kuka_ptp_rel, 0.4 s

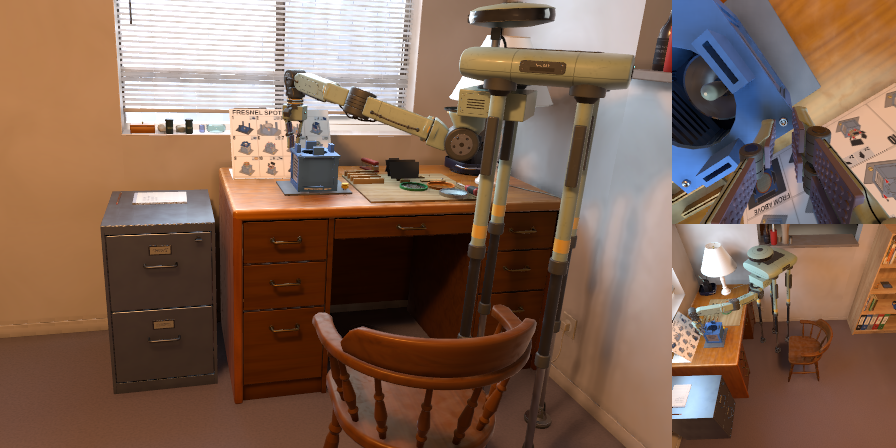R joints -16 107 98 44 73 97 -124, 898 -77 166, 0 0 -100, 99 11 0, 16. Torso joints 604. Base. Camera -252 1900 576, 41 -86 -31, -89 -45 5

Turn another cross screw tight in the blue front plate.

PTP_REL {A1 0.94, A2 0.45, A3 2.25, A4 -1.94, A5 -1.83, A6 -0.55, A7 -37.19}
